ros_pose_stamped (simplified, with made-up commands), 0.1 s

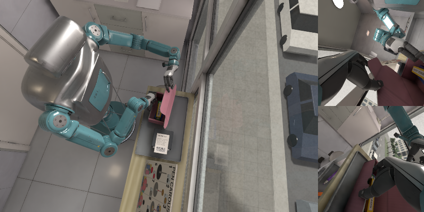R 432 28 66, 30 -9 -95, 28 96 0, 45, tips 17 6 125, 14 88 126, 6 44 72. L 527 96 199, 33 -77 -54, 35 63 -69, 33, tips 22 -14 125, 14 -80 125, 6 -44 72. Base. Camera 513 -334 1082, -4 33 -94, 98 18 3
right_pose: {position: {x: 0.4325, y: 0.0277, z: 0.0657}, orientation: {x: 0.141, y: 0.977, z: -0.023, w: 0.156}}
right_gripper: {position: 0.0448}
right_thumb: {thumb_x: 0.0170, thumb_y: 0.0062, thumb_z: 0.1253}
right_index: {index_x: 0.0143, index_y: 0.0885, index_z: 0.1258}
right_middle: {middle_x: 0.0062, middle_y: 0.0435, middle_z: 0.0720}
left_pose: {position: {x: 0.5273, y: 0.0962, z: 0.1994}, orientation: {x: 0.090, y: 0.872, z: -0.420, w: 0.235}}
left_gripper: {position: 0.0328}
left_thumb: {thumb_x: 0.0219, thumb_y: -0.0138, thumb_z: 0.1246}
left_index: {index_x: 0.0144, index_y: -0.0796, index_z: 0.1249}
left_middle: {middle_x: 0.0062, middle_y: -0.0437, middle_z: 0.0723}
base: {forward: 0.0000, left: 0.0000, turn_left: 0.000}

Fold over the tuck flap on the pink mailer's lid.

right_pose: {position: {x: 0.4318, y: 0.0275, z: 0.0647}, orientation: {x: 0.138, y: 0.978, z: -0.023, w: 0.156}}
right_gripper: {position: 0.0435}
right_thumb: {thumb_x: 0.0149, thumb_y: 0.0063, thumb_z: 0.1243}
right_index: {index_x: 0.0153, index_y: 0.0875, index_z: 0.1259}
right_middle: {middle_x: 0.0062, middle_y: 0.0435, middle_z: 0.0690}
left_pose: {position: {x: 0.5304, y: 0.0958, z: 0.1962}, orientation: {x: 0.105, y: 0.856, z: -0.416, w: 0.288}}
left_gripper: {position: 0.0183}
left_thumb: {thumb_x: 0.0156, thumb_y: -0.0236, thumb_z: 0.1236}
left_index: {index_x: 0.0154, index_y: -0.0706, index_z: 0.1249}
left_middle: {middle_x: 0.0062, middle_y: -0.0437, middle_z: 0.0693}
base: {forward: 0.0000, left: -0.0002, turn_left: 0.000}
